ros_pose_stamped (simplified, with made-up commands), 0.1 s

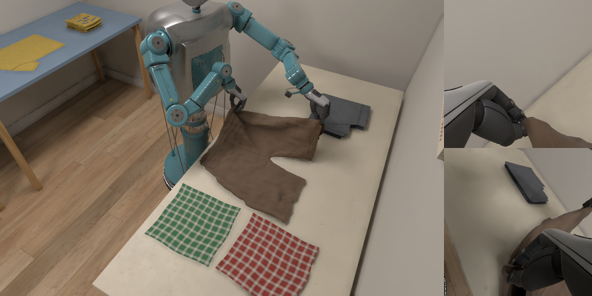R 320 -4 902, -16 -13 -98, 77 61 -21, 0, tips 14 41 125, 21 53 126, 2 47 124. L 695 138 967, 32 -3 -95, -93 -19 -31, 0, tips 15 -40 124, 21 -51 126, 5 -41 122. Base. Camera 1139 -914 1852, -50 50 -71, 71 71 0
right_pose: {position: {x: 0.3204, y: -0.0036, z: 0.9018}, orientation: {x: -0.433, y: -0.895, z: 0.096, w: 0.044}}
right_gripper: {position: 0.0000}
right_thumb: {thumb_x: 0.0142, thumb_y: 0.0407, thumb_z: 0.1247}
right_index: {index_x: 0.0211, index_y: 0.0527, index_z: 0.1263}
right_middle: {middle_x: 0.0023, middle_y: 0.0474, middle_z: 0.1243}
left_pose: {position: {x: 0.6950, y: 0.1377, z: 0.9673}, orientation: {x: -0.760, y: 0.628, z: -0.134, w: 0.093}}
left_gripper: {position: 0.0000}
left_thumb: {thumb_x: 0.0145, thumb_y: -0.0400, thumb_z: 0.1239}
left_index: {index_x: 0.0211, index_y: -0.0514, index_z: 0.1257}
left_middle: {middle_x: 0.0049, middle_y: -0.0407, middle_z: 0.1224}
base: {forward: 0.0000, left: 0.0000, turn_left: 0.000}

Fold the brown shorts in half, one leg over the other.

right_pose: {position: {x: 0.3217, y: -0.0061, z: 0.9013}, orientation: {x: -0.433, y: -0.895, z: 0.096, w: 0.046}}
right_thumb: {thumb_x: 0.0189, thumb_y: 0.0733, thumb_z: 0.1088}
right_index: {index_x: 0.0182, index_y: 0.0290, index_z: 0.1149}
right_middle: {middle_x: 0.0052, middle_y: 0.0396, middle_z: 0.1193}
left_pose: {position: {x: 0.6963, y: 0.1347, z: 0.9667}, orientation: {x: -0.760, y: 0.629, z: -0.133, w: 0.094}}
left_gripper: {position: 0.0006}
left_thumb: {thumb_x: 0.0186, thumb_y: -0.0697, thumb_z: 0.1093}
left_index: {index_x: 0.0190, index_y: -0.0295, index_z: 0.1148}
left_middle: {middle_x: 0.0050, middle_y: -0.0364, middle_z: 0.1196}
base: {forward: 0.0172, left: -0.0252, turn_left: -0.032}
